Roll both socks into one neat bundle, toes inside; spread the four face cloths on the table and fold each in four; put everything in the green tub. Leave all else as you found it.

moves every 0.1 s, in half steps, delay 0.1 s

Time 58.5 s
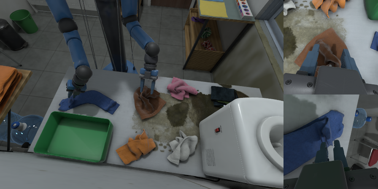C563 R396684339443581484422441478016e399627422 L511667335489571430405512528050e486633449

R495484497510500467500
R493484497510500467500
R494484499509500466500
R494484499510500467500
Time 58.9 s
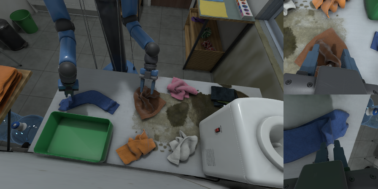C563 R395681338465593490410464475016e395627422 L512667335489571430405512528050e486633449

R496486499509500474500
R498488498506500480500
hold
hold
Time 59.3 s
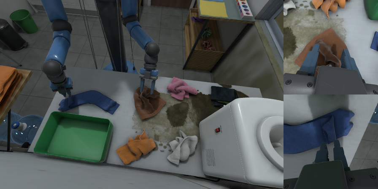C563 R394678338483598495405482473016e391627420 L511667335489571430405512528050e486633449

R500500500500502500500
hold
R500498500500500500500
R498500500500500500522
R489508496502500498500
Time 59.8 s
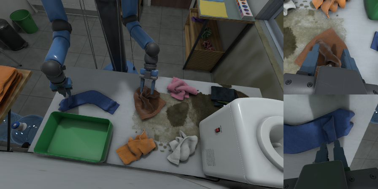C563 R394678338483598495405483473016e391627420 L511667335489571430405512528050e486633449

R480516490503498493500
R468526484502498489500
R457534480502498487500
R453538479504496487500
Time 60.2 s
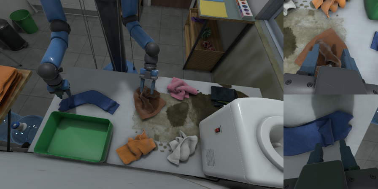C563 R390681336488599497405487472038e389626418 L512667335489571430405512528050e486633449

R455536478504496487500
R462534481504498489500
R468532484504498489500
R480528490502500491500
